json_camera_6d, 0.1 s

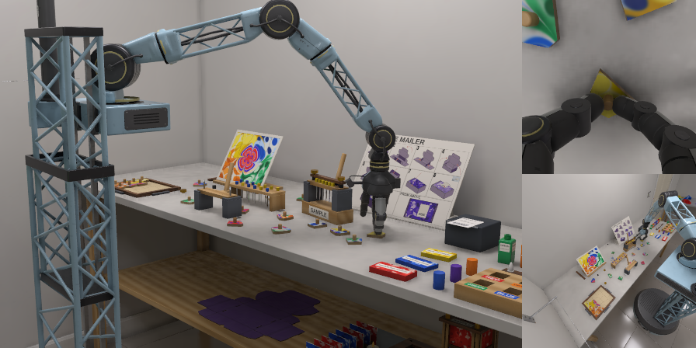R 361 161 2058, 0 98 19, 3 -19 98, 7, tips 0 -17 176, 30 121 160, 0 13 178, -30 121 160. Camera 583, 0 -98 -19
{"arm": {"position": [0.361, 0.161, 2.058], "rotation": [-0.999, -0.002, 0.033, 0.033, -0.193, 0.981], "gripper": 0.007, "thumb": [0.000, -0.017, 0.176], "index": [0.030, 0.121, 0.160], "middle": [0.000, 0.013, 0.178], "ring": [-0.030, 0.121, 0.160]}}

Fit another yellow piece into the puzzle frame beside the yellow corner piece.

{"arm": {"position": [0.360, 0.131, 2.052], "rotation": [-0.999, -0.002, 0.033, 0.033, -0.194, 0.980], "gripper": 0.000, "thumb": [0.000, -0.010, 0.173], "index": [0.030, 0.113, 0.166], "middle": [0.000, 0.001, 0.174], "ring": [-0.030, 0.113, 0.166]}}
